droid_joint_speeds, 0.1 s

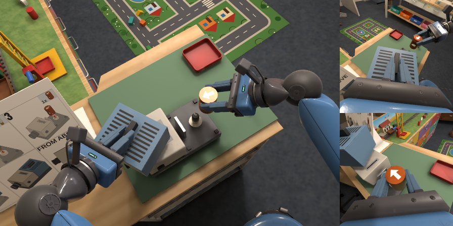R joints 8 3 105 40 -67 133, 593 -158 178, 66 50 -56, 60 -80 0, 46. L joints 3 22 93 51 -91 121, 621 72 257, 30 -76 -57, -93 -37 0, 14. Torso joints 659. Camera 391 70 807, 35 -18 -92, -63 -78 -8

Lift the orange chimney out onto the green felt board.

[0.16, -0.26, -0.26, -0.15, 0.70, -0.05, 0.62, 0.00, 0.00, -0.01, 0.00, 0.00, -0.01, 1.00, 0.000]
